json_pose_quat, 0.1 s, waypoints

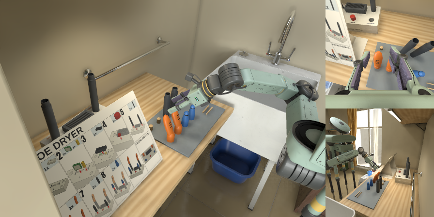R 679 3 985, 66 24 -71, 33 -94 0, 51. Base. Camera 269 591 1514, 50 -62 -61, -75 -66 6
{"arm": {"position": [0.679, 0.003, 0.985], "rotation": [0.065, -0.912, -0.154, -0.375], "gripper": 0.051}, "base": [0.000, 0.000, 0.000]}

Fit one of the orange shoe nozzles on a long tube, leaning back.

{"arm": {"position": [0.666, -0.043, 0.937], "rotation": [0.027, -0.927, -0.065, -0.369]}, "base": [0.001, -0.001, 0.000]}
